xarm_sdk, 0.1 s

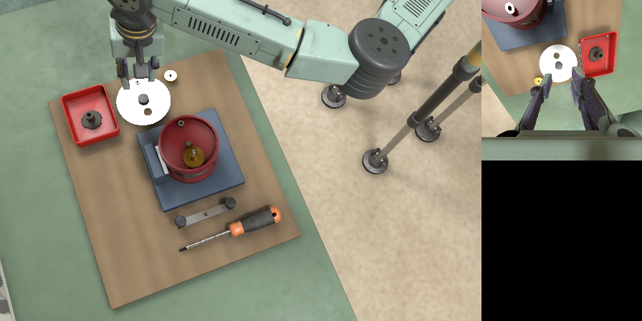R 844 -80 913, 11 0 -99, 94 -32 10, 34. Base. Camera 941 377 1752, -21 -25 -95, -88 48 7
arm.set_servo_cartesian([844.3, -80.3, 913.2, 174.0, -2.0, 71.4])
arm.set_gripper_position(244)
base.move(0.0, 0.0, 0.0)

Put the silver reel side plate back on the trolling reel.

arm.set_servo_cartesian([845.3, -81.3, 877.0, 178.9, -0.3, 81.0])
base.move(0.1, 0.2, 0.0)
